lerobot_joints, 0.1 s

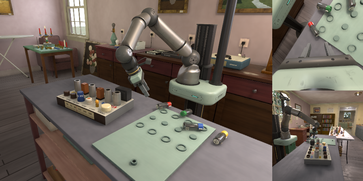R joints 43 47 53 98 -15 77 67, 479 10 117, -43 29 -85, 75 64 -16, 47. Torso joints 476. Base. Camera 1120 555 460, -67 -65 -37, -70 71 2
{"j1.pos": 42.6, "j2.pos": 46.5, "j3.pos": 53.4, "j4.pos": 97.8, "j5.pos": -15.3, "j6.pos": 76.9, "j7.pos": 67.2, "grip.pos": 43, "t1.pos": 476.2, "forward.pos": 0.0, "left.pos": 0.0, "turn_left.pos": 0.0}

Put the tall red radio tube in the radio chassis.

{"j1.pos": 41.6, "j2.pos": 51.9, "j3.pos": 55.9, "j4.pos": 99.5, "j5.pos": -16.8, "j6.pos": 81.1, "j7.pos": 57.1, "grip.pos": 43, "t1.pos": 475.8, "forward.pos": 0.0, "left.pos": 0.1, "turn_left.pos": 0.0}
